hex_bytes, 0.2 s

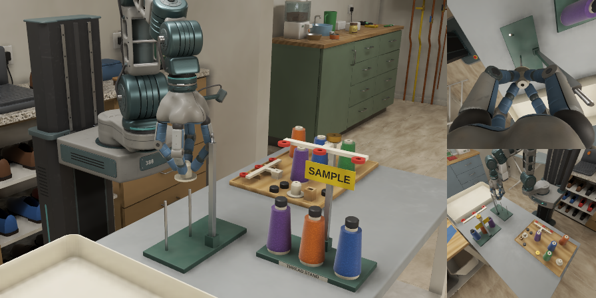R -77 399 1056, 2 100 -2, -17 -2 -99, 20, tips 0 -18 157, 20 0 157, 0 22 157, -19 0 157. Base. Camera 1398, 0 33 94, 100 -1 0

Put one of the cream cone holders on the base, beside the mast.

8277B08D9800800800F6C8008008008008008008008008008008007F3800800800
